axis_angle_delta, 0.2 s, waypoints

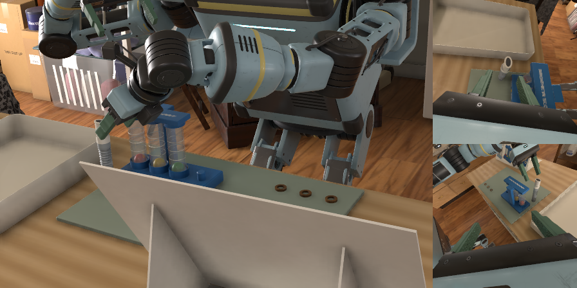R 363 -213 258, 40 69 -60, 85 -52 -2, 110. L 619 -73 153, -13 -69 -71, -98 19 0, 53. Camera 1549 677 657, -78 -46 -42, -48 88 -6

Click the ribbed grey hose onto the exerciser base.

right position: 0.0 0.0 0.0
left position: 0.0 -1.1 -0.9
